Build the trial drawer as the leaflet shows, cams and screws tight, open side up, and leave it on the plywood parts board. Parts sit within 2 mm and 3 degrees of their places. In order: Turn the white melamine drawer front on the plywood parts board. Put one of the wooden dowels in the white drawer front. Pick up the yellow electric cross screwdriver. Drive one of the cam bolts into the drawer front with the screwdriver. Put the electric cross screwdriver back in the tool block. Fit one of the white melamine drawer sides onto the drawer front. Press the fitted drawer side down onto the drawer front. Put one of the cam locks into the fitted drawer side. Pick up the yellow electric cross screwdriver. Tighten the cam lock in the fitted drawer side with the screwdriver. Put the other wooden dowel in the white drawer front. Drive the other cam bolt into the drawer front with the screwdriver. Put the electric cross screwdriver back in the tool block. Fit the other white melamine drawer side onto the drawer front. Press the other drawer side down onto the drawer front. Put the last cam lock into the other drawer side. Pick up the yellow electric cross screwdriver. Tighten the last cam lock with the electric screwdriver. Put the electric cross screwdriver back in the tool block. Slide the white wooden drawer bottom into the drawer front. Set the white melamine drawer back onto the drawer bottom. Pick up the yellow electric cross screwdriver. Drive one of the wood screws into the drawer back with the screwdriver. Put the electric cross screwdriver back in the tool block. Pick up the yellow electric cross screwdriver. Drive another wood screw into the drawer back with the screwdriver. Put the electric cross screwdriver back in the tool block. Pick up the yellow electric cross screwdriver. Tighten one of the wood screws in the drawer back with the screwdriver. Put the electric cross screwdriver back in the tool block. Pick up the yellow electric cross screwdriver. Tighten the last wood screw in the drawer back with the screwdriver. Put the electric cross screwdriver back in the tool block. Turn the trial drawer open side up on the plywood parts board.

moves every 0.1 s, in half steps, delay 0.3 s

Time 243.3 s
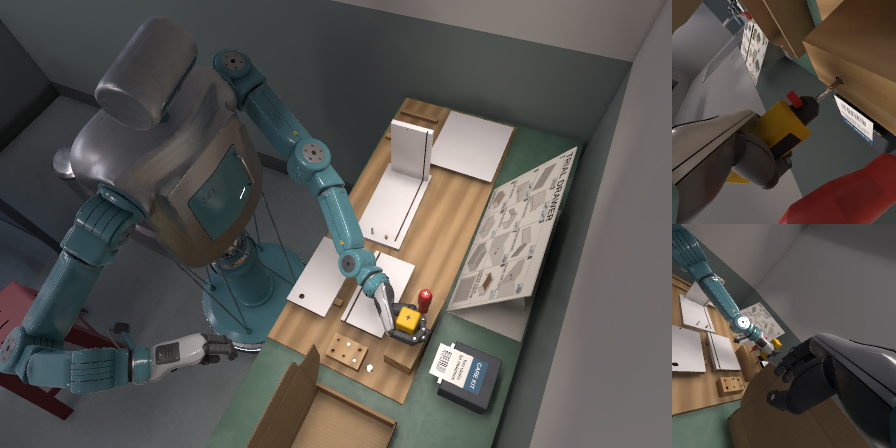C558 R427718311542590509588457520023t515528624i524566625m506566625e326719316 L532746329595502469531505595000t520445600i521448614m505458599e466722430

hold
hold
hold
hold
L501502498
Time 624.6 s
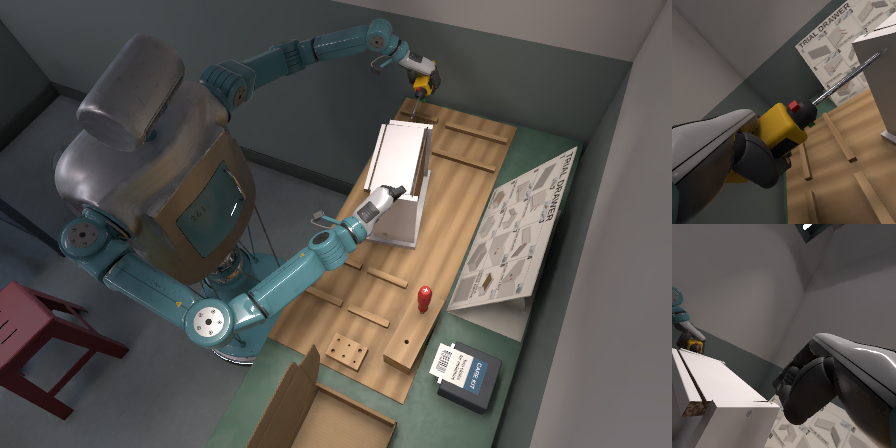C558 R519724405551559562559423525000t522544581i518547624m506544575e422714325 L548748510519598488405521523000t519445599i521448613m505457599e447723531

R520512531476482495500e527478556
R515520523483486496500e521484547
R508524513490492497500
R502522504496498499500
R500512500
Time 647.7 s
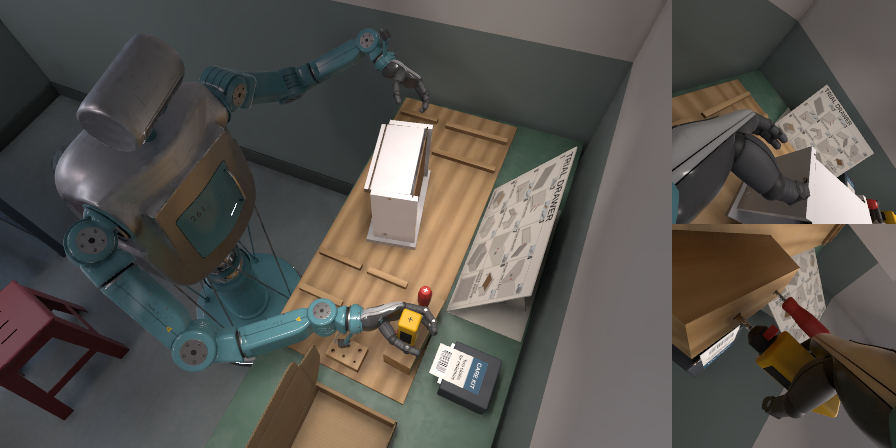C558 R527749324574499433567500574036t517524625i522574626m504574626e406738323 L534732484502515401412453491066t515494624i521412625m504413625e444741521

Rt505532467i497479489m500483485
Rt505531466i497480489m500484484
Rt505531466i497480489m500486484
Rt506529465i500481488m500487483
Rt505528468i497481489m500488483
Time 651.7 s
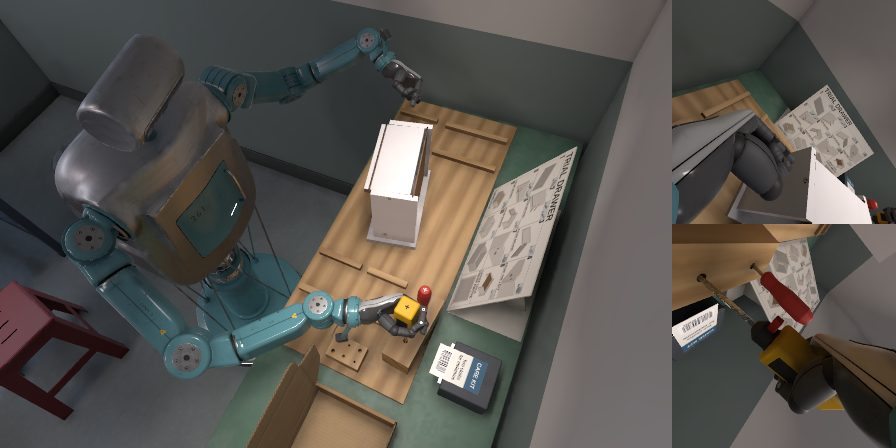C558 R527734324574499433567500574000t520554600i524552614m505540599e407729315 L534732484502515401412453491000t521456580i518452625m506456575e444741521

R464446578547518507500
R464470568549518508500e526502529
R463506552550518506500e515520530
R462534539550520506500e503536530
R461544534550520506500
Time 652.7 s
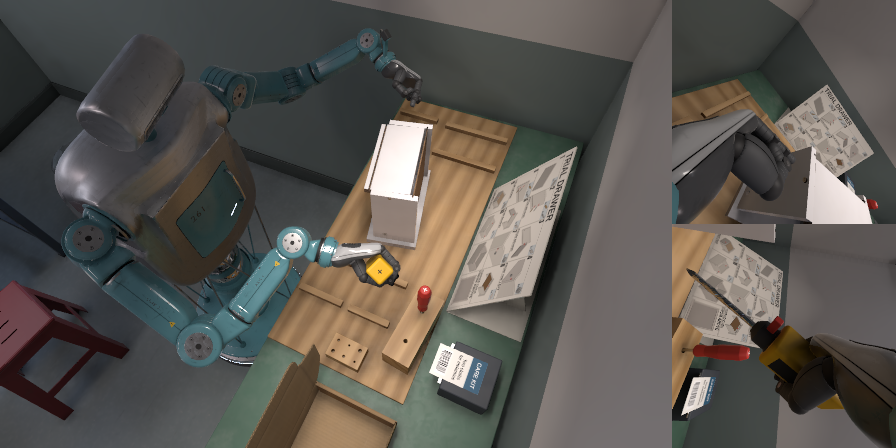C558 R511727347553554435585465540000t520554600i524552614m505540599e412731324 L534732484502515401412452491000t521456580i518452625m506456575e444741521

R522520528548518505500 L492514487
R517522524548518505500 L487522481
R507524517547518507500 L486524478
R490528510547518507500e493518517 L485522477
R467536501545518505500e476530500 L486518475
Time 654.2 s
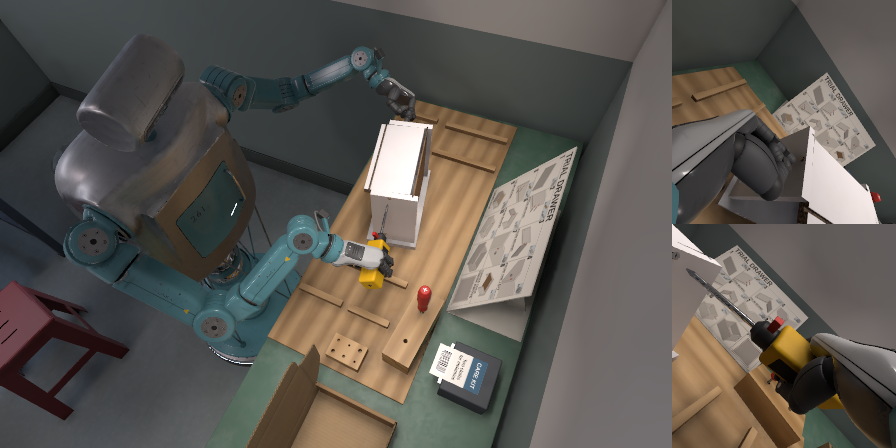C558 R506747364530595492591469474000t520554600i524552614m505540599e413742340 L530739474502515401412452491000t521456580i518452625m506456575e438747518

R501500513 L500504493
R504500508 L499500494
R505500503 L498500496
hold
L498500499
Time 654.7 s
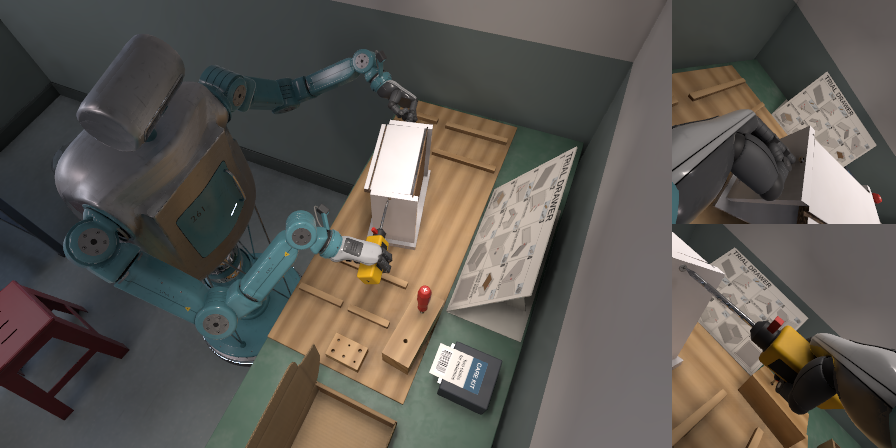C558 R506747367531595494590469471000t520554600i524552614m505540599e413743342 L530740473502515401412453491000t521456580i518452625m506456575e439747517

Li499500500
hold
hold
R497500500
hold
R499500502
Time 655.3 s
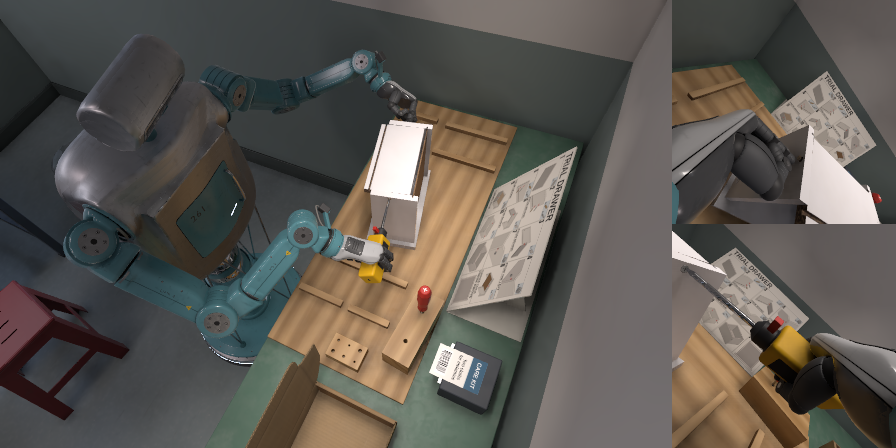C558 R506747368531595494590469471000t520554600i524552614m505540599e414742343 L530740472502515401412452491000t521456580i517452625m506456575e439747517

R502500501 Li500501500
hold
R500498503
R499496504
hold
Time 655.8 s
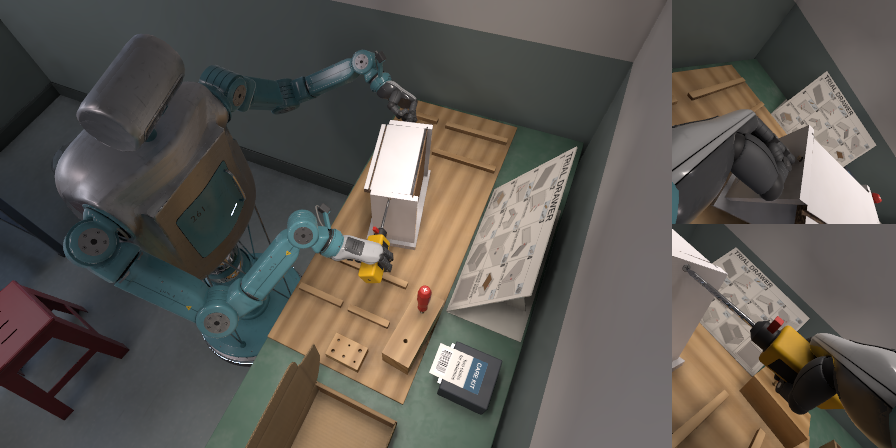C558 R506748368531595494590469471000t520554600i524552614m505540599e413743343 L530740472502515401412452491000t521456580i517452625m506456575e439747517

R500498503
R500498503
hold
hold
R499498504 L499500494
R501498506e506490492 L499500492
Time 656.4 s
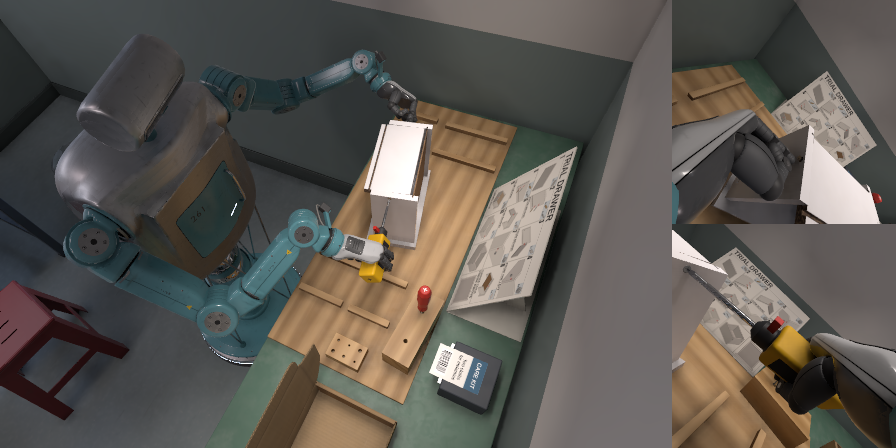C558 R506748368531595494590469471000t520554600i524552614m505540599e414743343 L530740472502515401412452491000t521456580i517452625m506456575e439747517

R501500508e507486487 L498500489i500501500
Re507488490 L498500486
R502498511 L496500485
R502498511 L497500483
R500498510
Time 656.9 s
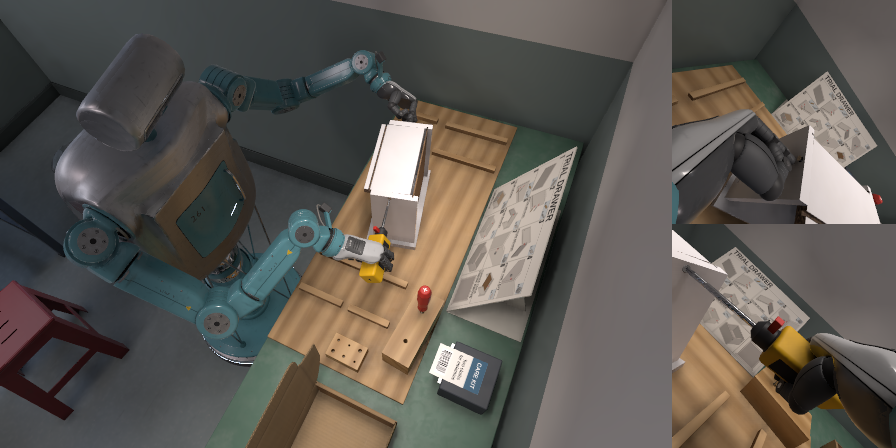C558 R507748369531595494590469470000t520554600i524552614m505540599e414741342 L530740472502515401412453491000t521456580i517452624m506456575e439747517

hold
R499496509 L497500490
R498494506 L497500493i500499500
R498494503 L498498496
R497496500 L498498499
L498498499500502500500i499498501
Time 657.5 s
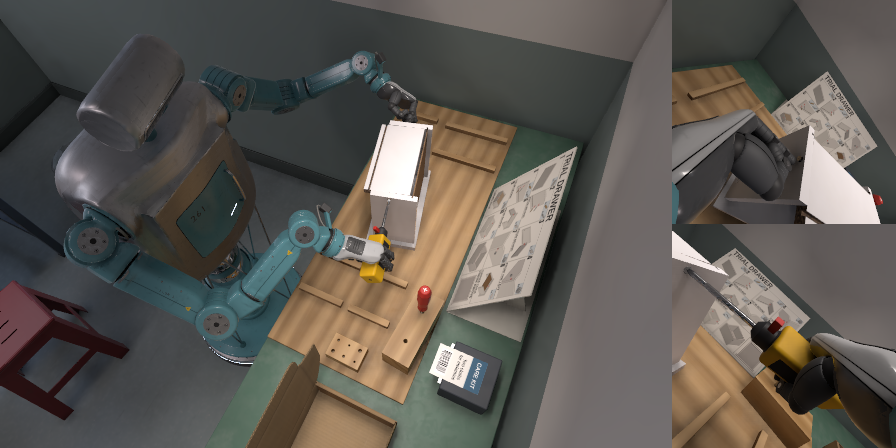C558 R507748369531595495590468470000t520554600i524552614m505540599e414741341 L530740471503515401412453491000t521456580i517453624m506456575e439748517

R499496502
L498500499
hold
hold
R501498506 L498500496
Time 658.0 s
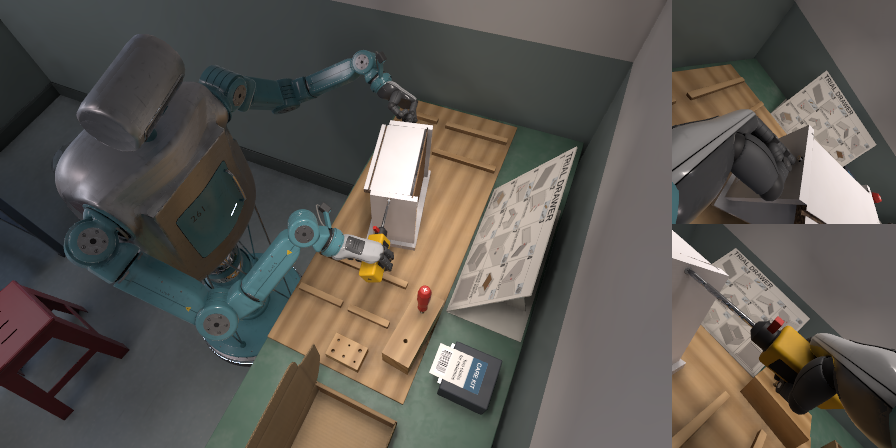C558 R507748369531595494590469471000t520554600i524552614m505540599e414741341 L530740472502515401412452492000t521456580i517453624m506456575e439747517

R501500508 L499500492
R502500511 L498502489
R502500514 L498502486
R503500517 L496502482
R502498518 L495502479
R502498518 L496502478
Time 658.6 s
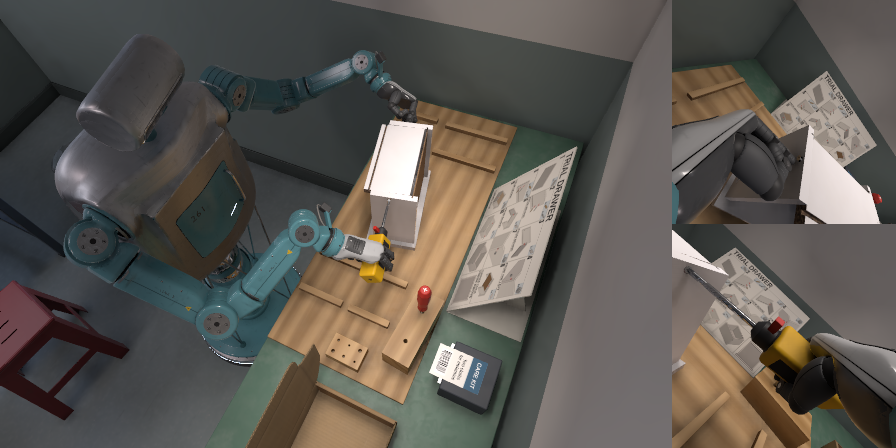C558 R507748369531595494590468470000t520554600i524552614m505540599e414741341 L530740472502515401412453491000t521456580i517453624m506456575e439747517

hold
R502496521 L495502477i499498501
R500496520 L493502478
R500494517 L493502483
R498492513 L495502487
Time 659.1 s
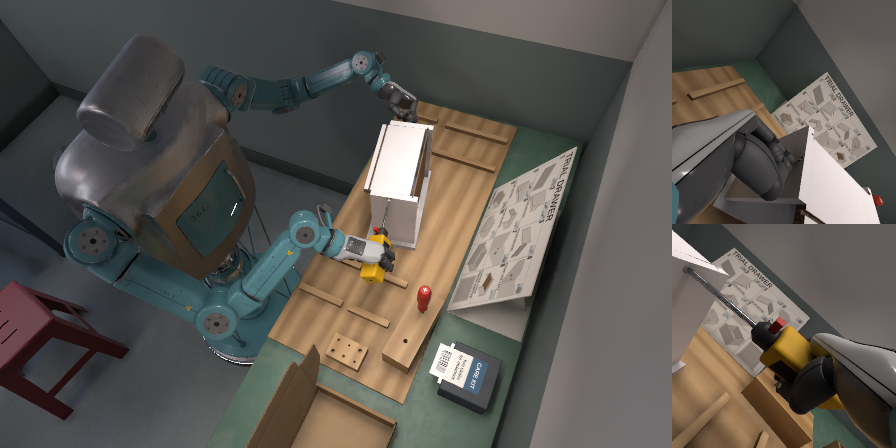C558 R507749369532595495590468470000t520554600i524552614m505541599e414742341 L531740471503515401412453490000t521456580i517453624m506456575e439747517

R497492510 L497502490
R500492507 L497502493
R498494506 L498502496i500501500
R498494503 L497502498
hold
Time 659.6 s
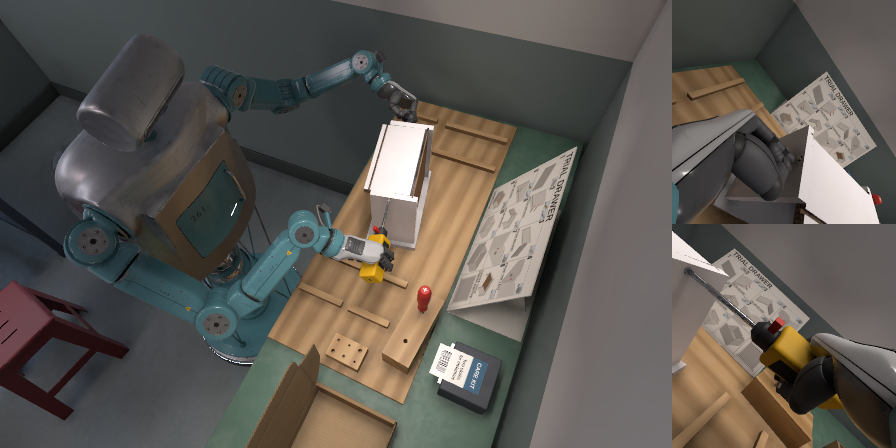C558 R507749369532595495590468470000t520554600i524552614m505541599e414742341 L531739472502515401412453491000t521456580i517451625m506456575e439747517

L498502499
Li500501499
hold
hold
R500498507 L499500494
R500498510 L497500490i500499500
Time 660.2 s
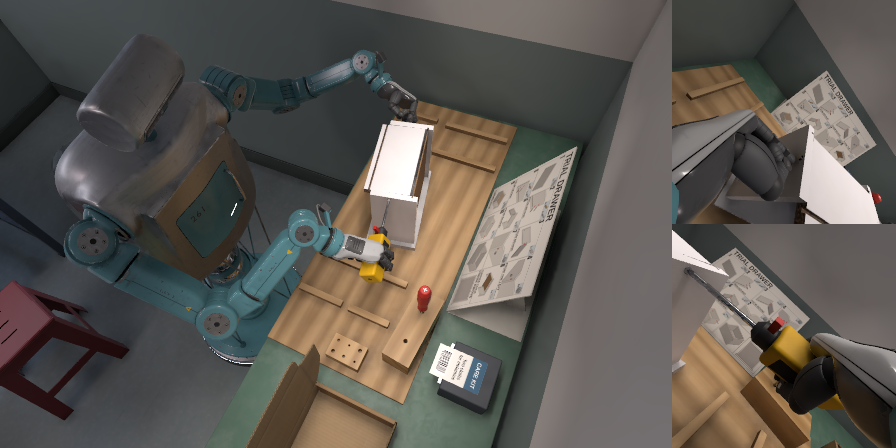C558 R507748369531595494590468470000t520554600i524552614m505541599e414741341 L530740472502515401412452492000t521456580i517452625m506456575e439747517

R501500513 L497500488i500499500
R502500514 L497500483
R503498517 L497500480
R502498518 L493500478i500499500
R500498520 L493500475
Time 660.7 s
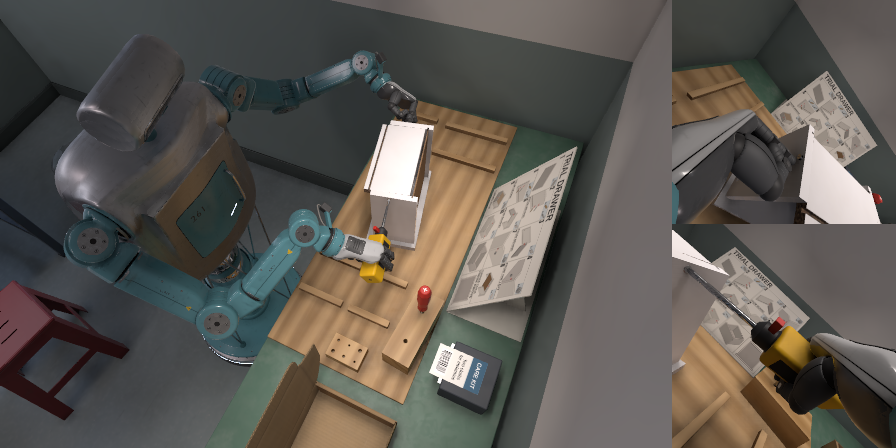C558 R507749369531595494590468470000t520554600i524552614m505541599e414741341 L530740471502515401413452491000t521456580i518454624m506456575e439747517

R501498523
hold
L493500475
Li500499500
Li500498500
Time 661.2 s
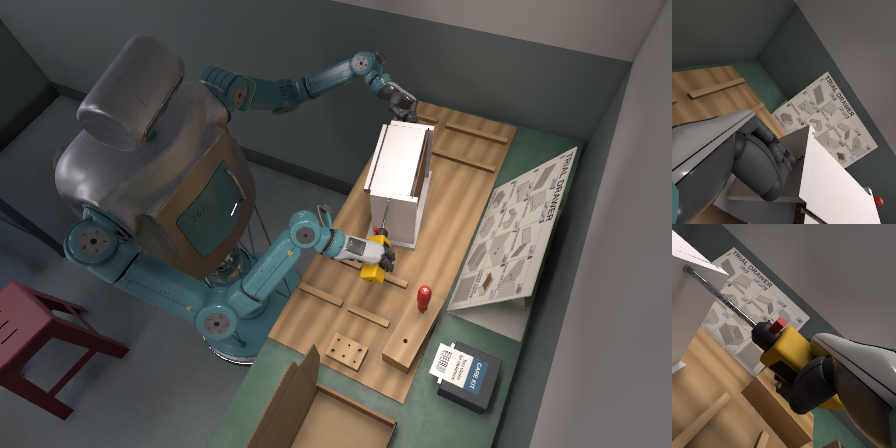C558 R507749369532595495590468469000t519554600i524552614m505541599e414742342 L531740471503515401413453490000t521456580i518454624m506456575e439748517

hold
hold
Li499498500
Li499498500
Ri494485489 Li499497500
Li499497500
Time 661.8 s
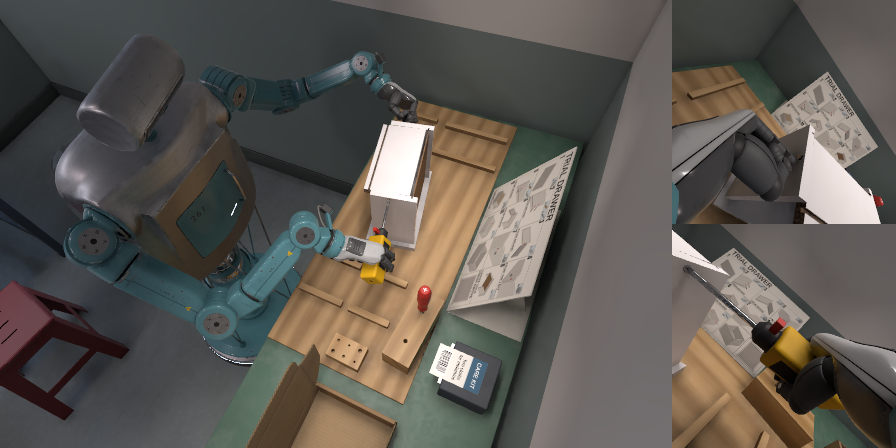C558 R507749369532594495590468469000t519554600i524552614m505541599e414742342 L531740471503515401413453490000t521456580i518454624m506456575e439748517

Ri493485488 Li499496501
Li499495501
R499492519i492485488 L494502481i499495501
R498490516 L495502487i499494501
R497490510 L494502491i499494501
R497490508 L496502495i499493501
R497492505 L497502498
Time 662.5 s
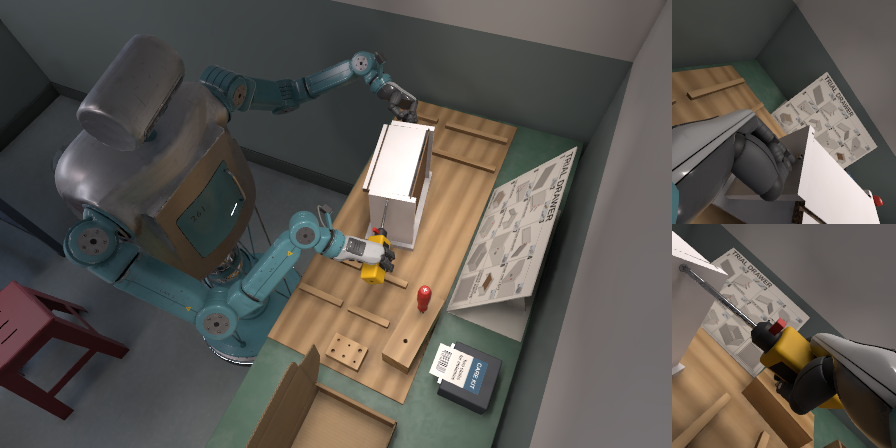C558 R507749369532595495590468469000t519554599i524550612m505541599e414742342 L531740471503515401412453490000t521456580i517452624m506456575e439748517

R498492503 L499502502i499493501
hold
hold
Li498493501
hold
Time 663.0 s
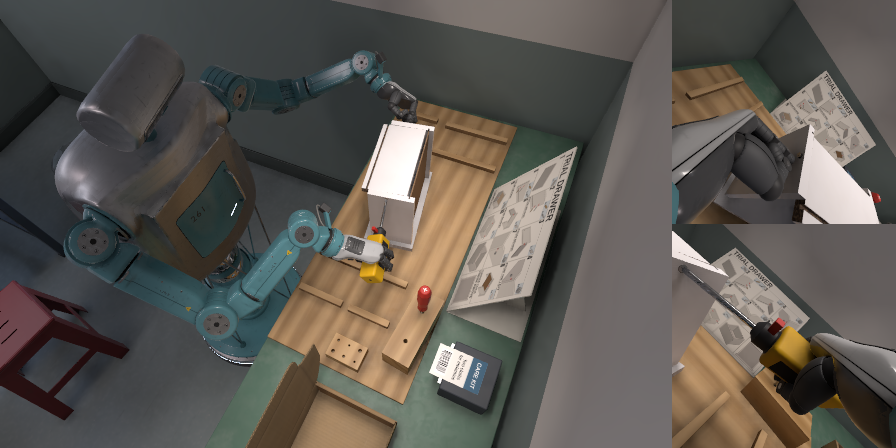C558 R507748369531595494590468470000t519554599i525550612m505541599e414741341 L530740471502515401412452492000t521456580i517450625m506456575e439747517

L500496503
R499496502 L502480514504506491500
L503462527507512480500
R496496502500502500500 L501450523509516474500i500502499
R493496503500504500500 L496444509510518473500i501504499
R490496503500504500500 L493440503511518471500
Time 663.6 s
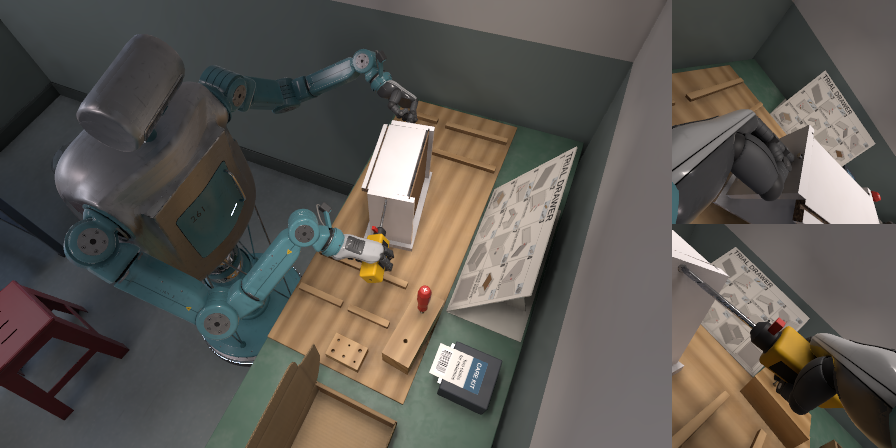C558 R506748369531595493590469470000t519554599i525550612m505541599e414741341 L530738472500516401411455493000t521456580i516448626m506456575e440746518

R490496503500504500500 L493440500511518471500
R490496503500506500500 L488448489511518471500
R490496503500506500500 L481460479511518471500
R490496503500504500500 L472470463511518471500
R492496501500504500500 L466478451511520471500
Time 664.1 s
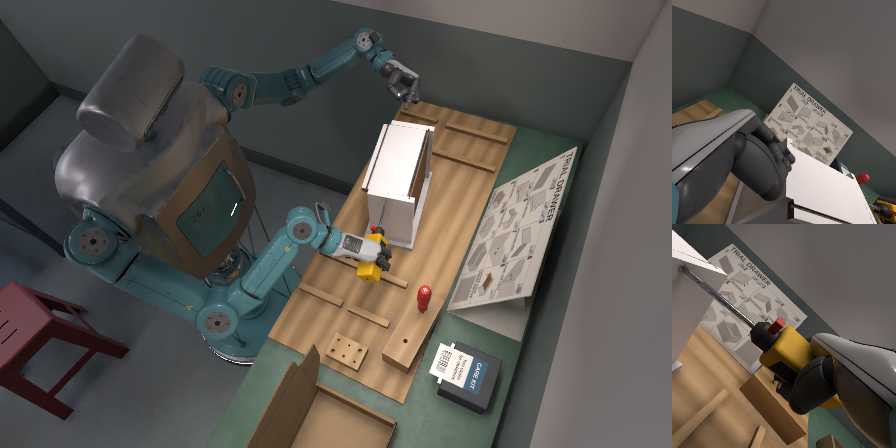C558 R505748369531595492589468467000t519554599i525550612m505541599e414742342 L529724475490526404402479504000t521456580i517452625m506456575e446741520

R494498501 L464482447511520471500
L463484449511518471500
L461484448509518470500
L462482446509520470500
L462482446511520471500
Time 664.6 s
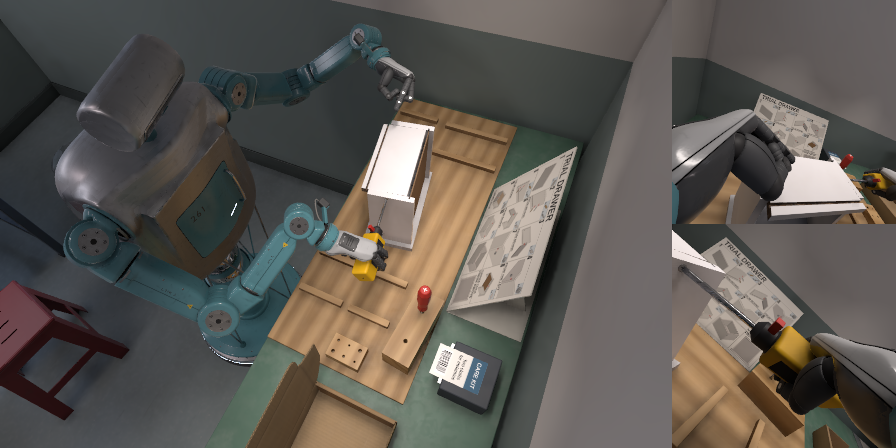C558 R503748369530595490587468463000t519554599i525550612m505541599e414742343 L522717465483541410402504521000t521456580i517452625m506456575e447741519

L462482446511518471500
L465486443510518473500
L470492439510518473500
L479500433511520471500
L483506427511520471500
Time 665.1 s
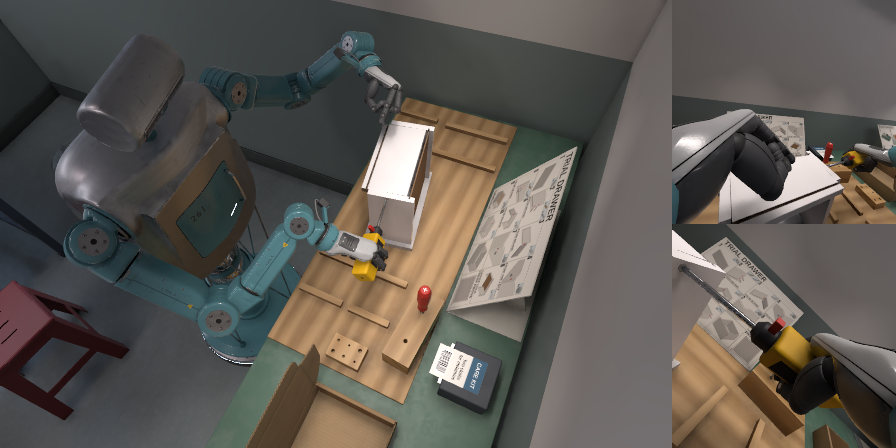C558 R503748369530595490587468463000t519554599i525550612m505541599e414742343 L512713451481555418412527538000t521456580i517452625m506456575e449743516

L485508425511518471500
L485508425509518470500
L485508425509518470500
L486510424511518471500
L484508422511518471500
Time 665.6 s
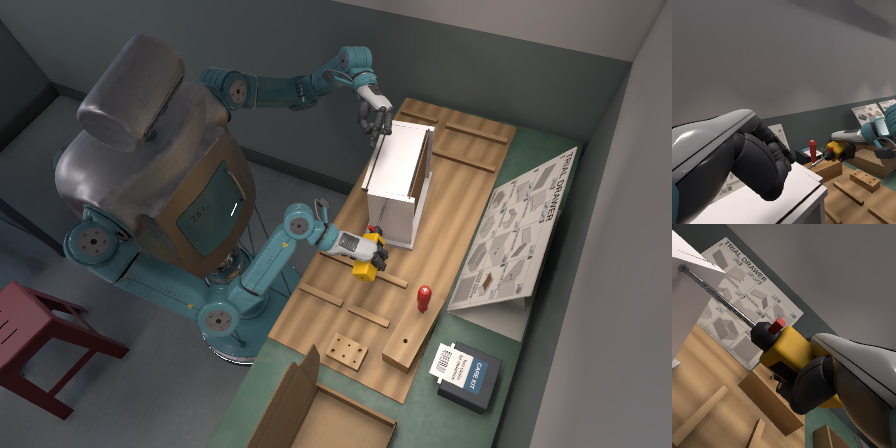C558 R503748369530595490587468463000t519554599i525550612m505541599e414742343 L506713433484567428429543556000t521456580i517452625m506456575e455742512

L483508424511518471500
L483508424508518471500e533502447
L485510425508518471500e531502443
L485510425511518471500e531498443
L485510425511518471500
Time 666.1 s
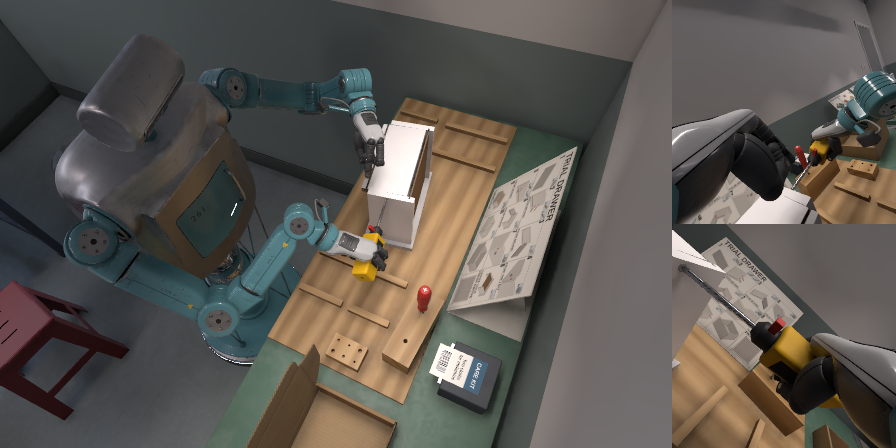C558 R503748369530595490587468463000t519554599i525550612m505541599e414742343 L502716413492578438454553571000t521456580i517452625m506456575e464740504

L487512429510516473500
L491516440509514477500
L502524462505508486500
L510530483501504496500
L508522496
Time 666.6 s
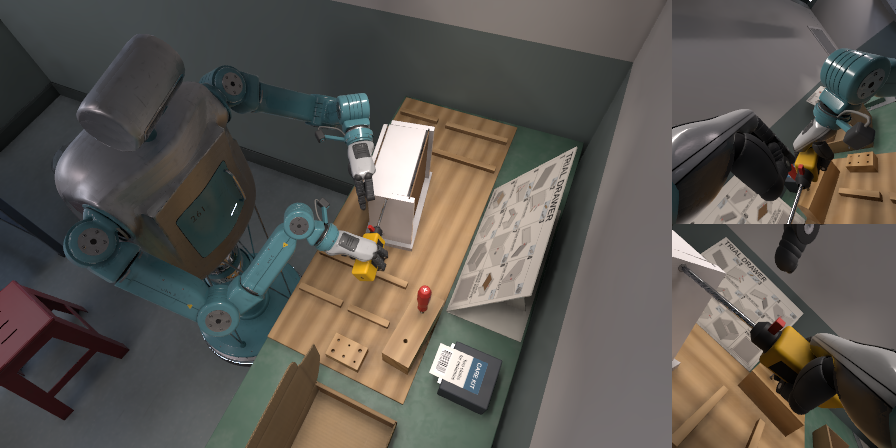C558 R503748369530595490587468463000t519554599i525550612m505541599e414742343 L499720393504584446481554582000t521456580i517452625m506456575e472739488

L503508500
hold
hold
L503504500
L506508499
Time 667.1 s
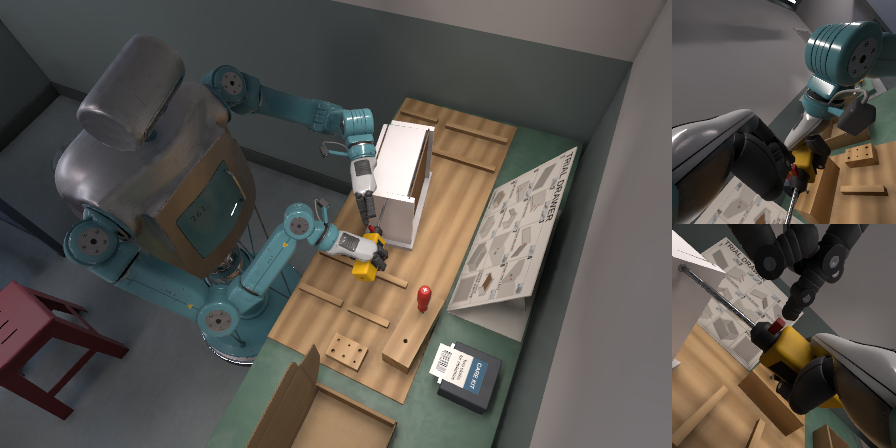C558 R503748369530595490587468463000t519554599i525550612m505541599e414742343 L500725388507585448488553584000t521456580i517452625m506456575e472740485

L507510497
L506510499
L504510498
R499496502 L504510498
L504512498i500501500
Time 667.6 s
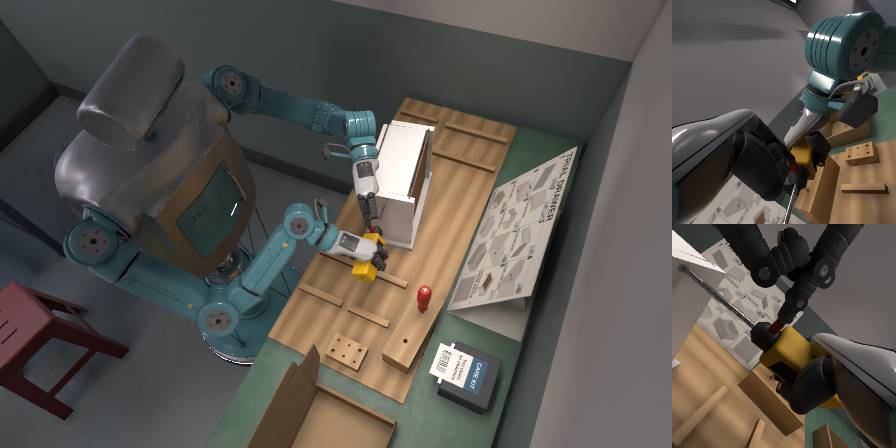C558 R503748369530595490587468463000t519554599i525550612m505541599e414742343 L502727387507585447488553584000t521456580i517452625m506456575e472741485

L503510500
L502504501
hold
hold
L506482516497500500500
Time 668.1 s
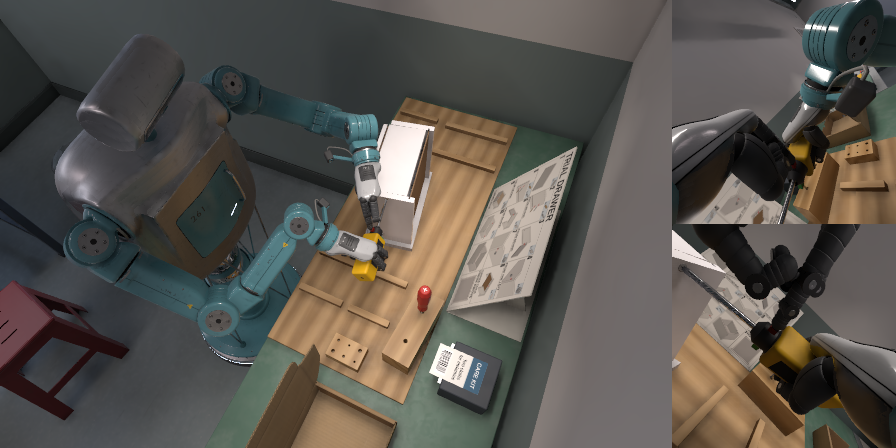C558 R503748369530595490587468463000t519554599i525550612m505541599e414742343 L503729387507585447488553584000t521456580i517452625m506456575e471742485

L512464535495502504500
L530468551491502509500
L550486558489504512500
L559498562486504512500
L561498563486504512500
L560498565487504511500
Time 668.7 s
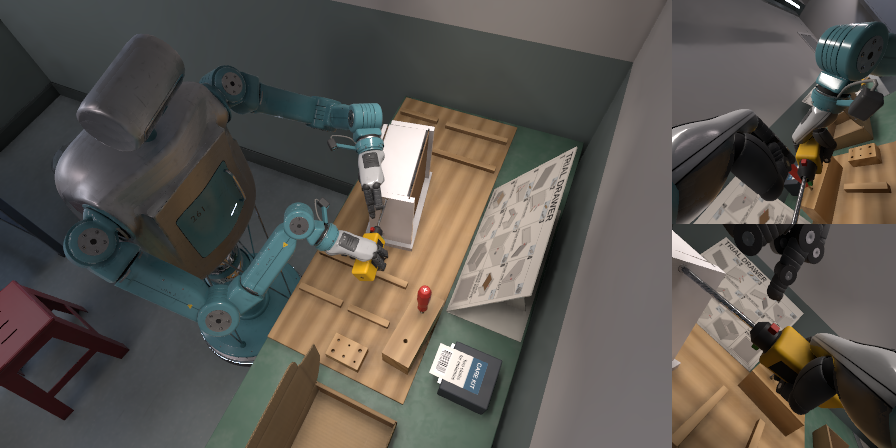C558 R503748369530595490587468463000t519554599i525550612m505541599e414742343 L506724393504583444487556582000t521456580i517452625m506456575e472740489

L557500565489502509500
L546506570493502507500
L533512575
L525514575
L521516567
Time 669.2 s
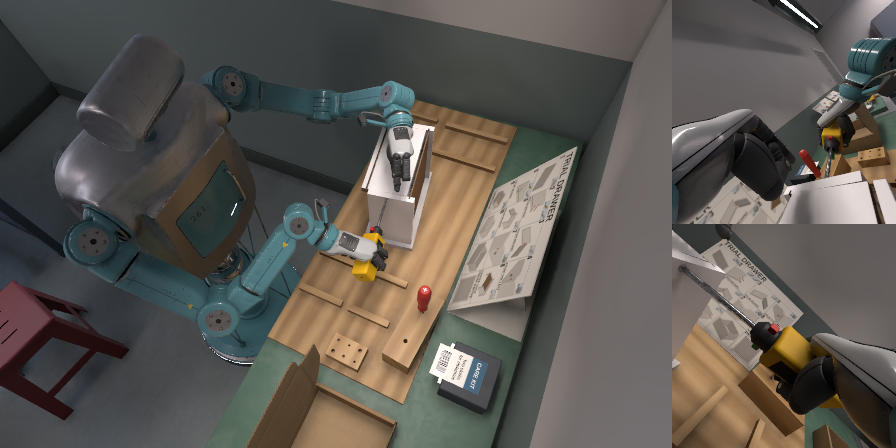C558 R503748369530595490587468463000t519554599i525550612m505541599e414742343 L521723410493575435483564575000t521456580i517452624m506456575e471738493

L516518550
L510522534
L504524518
L501522506
L500512500
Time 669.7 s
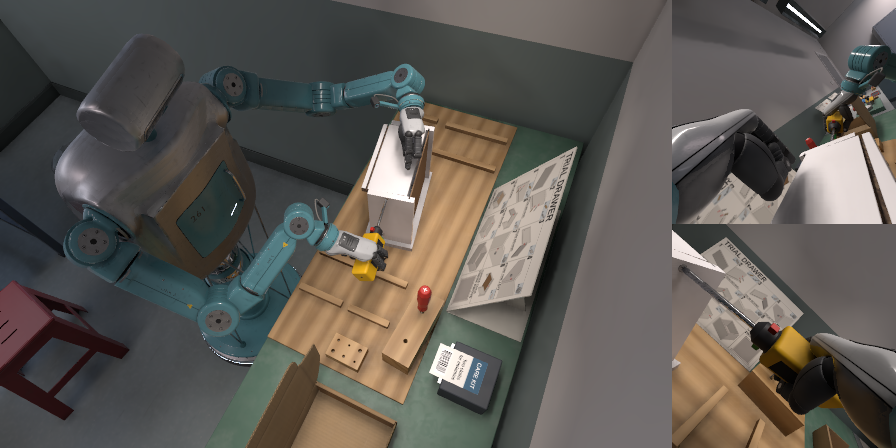C558 R503748369530595490587468463000t519554599i525550612m505541599e414742343 L528727428492574433483565574000t521456580i517452624m506456575e470736499

hold
hold
L500504500
R500500500 L500508500
L500510497
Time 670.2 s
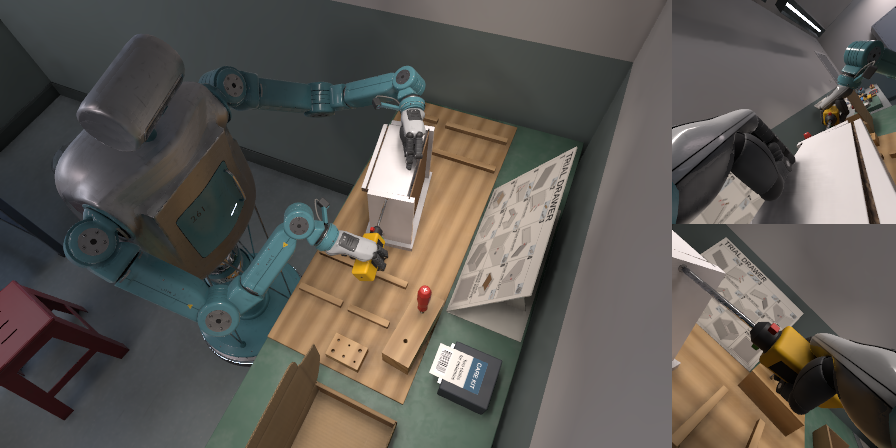C558 R503748369530595490587468463000t519554599i525550612m505541599e414742343 L529731430492574434483564575000t521456580i517452624m506456575e469737500

R499498502 L498510496
R500498503e502496497 L499510494
R503500507e504496498 L497512493
R504500508 L499514492
R503500510 L499516492502500501500
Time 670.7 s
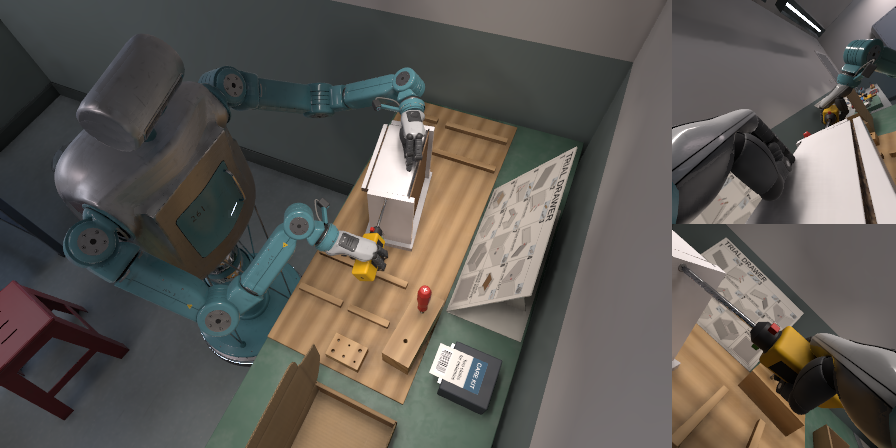C558 R503748369530595490587468463000t519554599i525550612m505541599e414742343 L529732430492574433483565574000t521456580i517452625m506456575e469738499

Re504494501
R503500510500500500500e506492495 L497516493
R503498510e507492497
Re504494501
R501494506 L500514497i499500500
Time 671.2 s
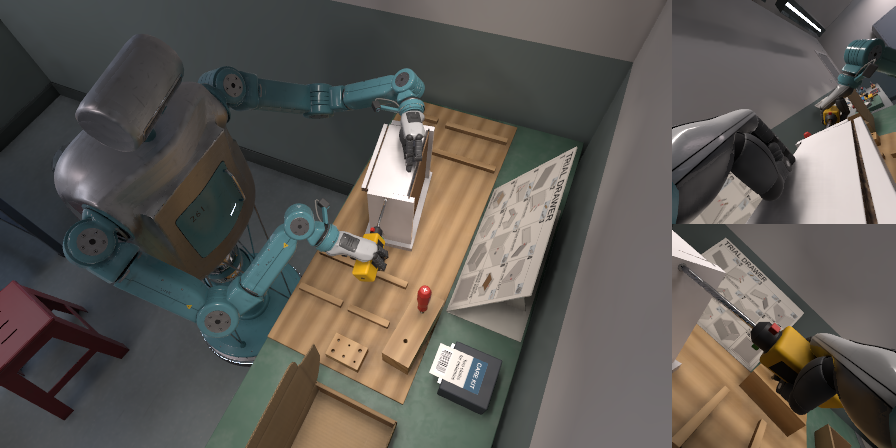C558 R503748369530595491587468463000t519554599i525550612m505541599e414742343 L529732429493574433483565574000t521456580i518453624m506456575e469738499

R500494503e505490489 L500514500
R499494502 L502512501i499500500
R498494499 L502510501
hold
hold
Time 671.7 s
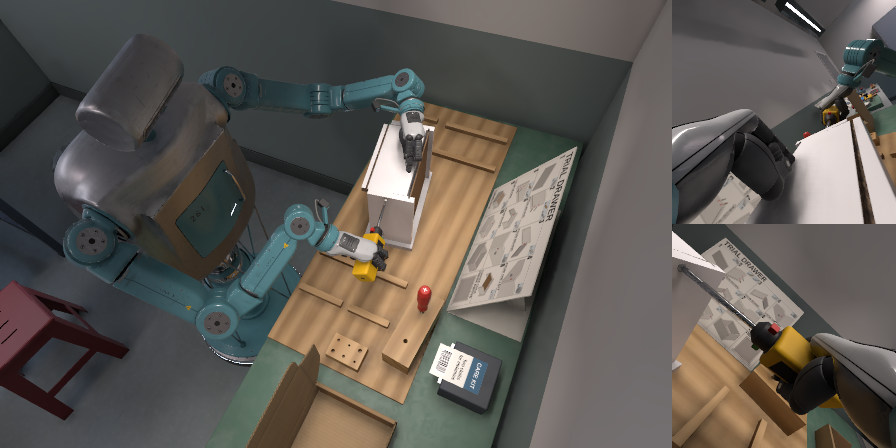C558 R503748369530595491587469463000t519554599i525550612m505541599e415740341 L528732429492574433483565574000t521456580i517451625m506456575e468738499

Li500502499
hold
Li500503499
R502498501 L501514496i500503499
R502500504 L500516493
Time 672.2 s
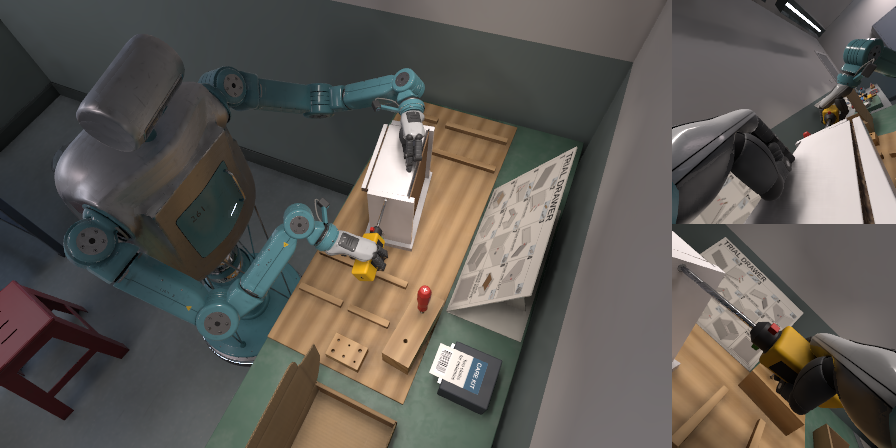C558 R503748369530595490587468463000t519554599i525550612m505541599e415740340 L528732429492574433483565574000t521456580i517450625m506456575e469738499

R504500508 L499518492i500503499
R505500511 L499522492i500504499
R505500511 L499524492i500504499
R505500513 L499524492i500503499
R505500513 L499524492i500502499
R504498515 L499526492
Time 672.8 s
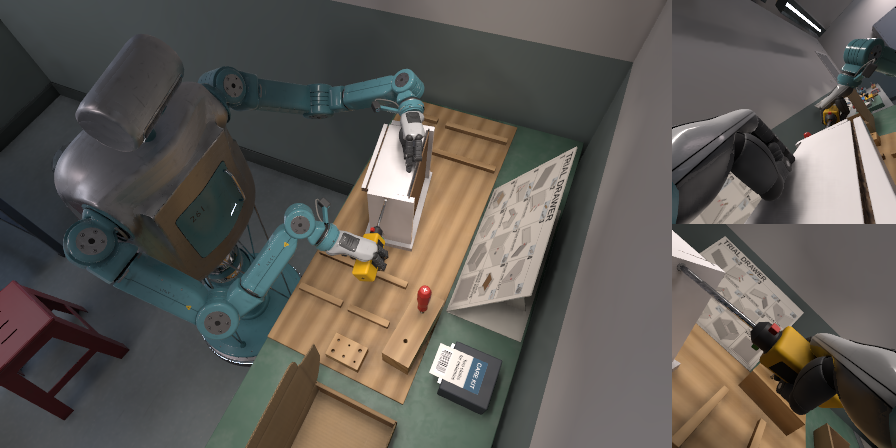C558 R503748369530595490587468462000t519554599i525550612m505541599e415740341 L528732429493574433483565574000t521456580i517452625m506456575e468738499

R504498515
L497526493
hold
hold
R500494510 L498522496i499500500
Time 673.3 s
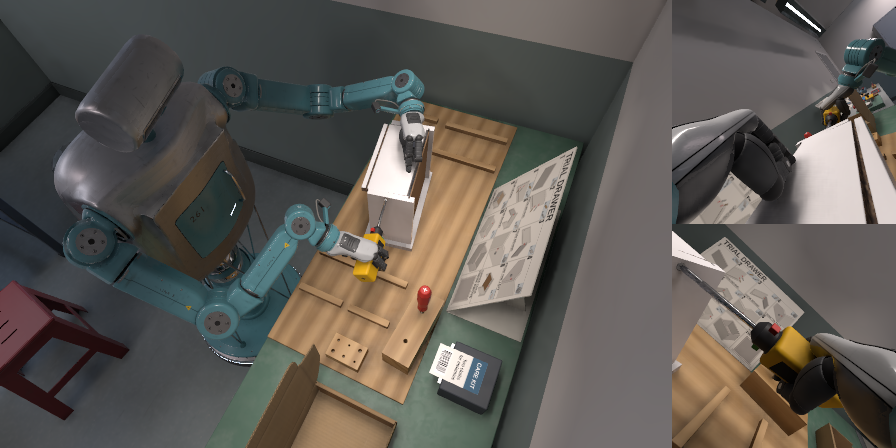C558 R504749370530595491587469462000t519554599i524550612m505541599e415740341 L529732428493574433483565574000t521456580i518454624m506456575e468739499

R499492504 L498520499
R499494502 L499516502i499499500
R500494500 L500512503
R500494500
Li500501500
hold
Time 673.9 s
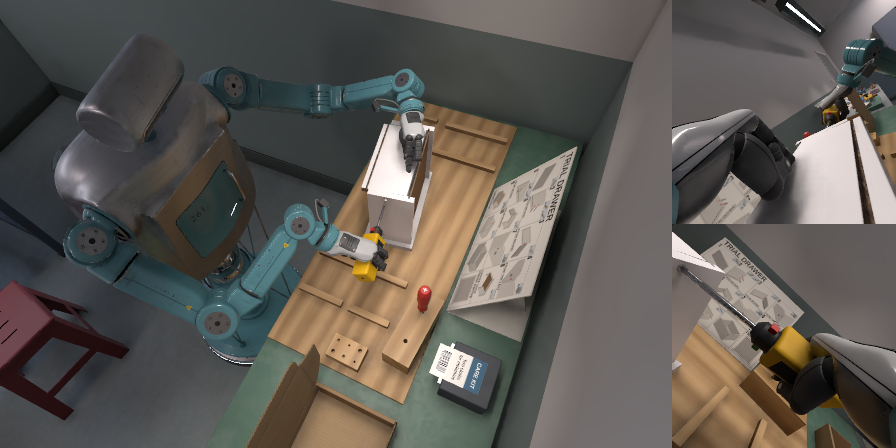C558 R503748369530595491587469463000t519554599i525550612m505541599e415740340 L528732429492574433483565574000t521456580i517452625m506456575e468738499

hold
R500500503 L500514497
R503500507 L499516494
R503502510 L500518493
R505502511 L499522492
R505500513 L499524492
R506500516 L499524492
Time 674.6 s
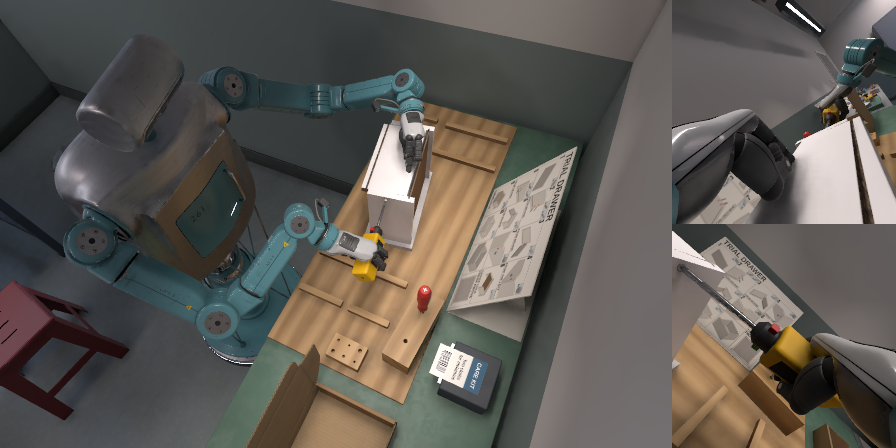C558 R503748369530595490587468462000t519554599i525550612m505541599e415740341 L528732429492574433483565574000t521456580i517451625m506456575e468738499

R506500516 L498526489
R504500518
R504498518
hold
hold
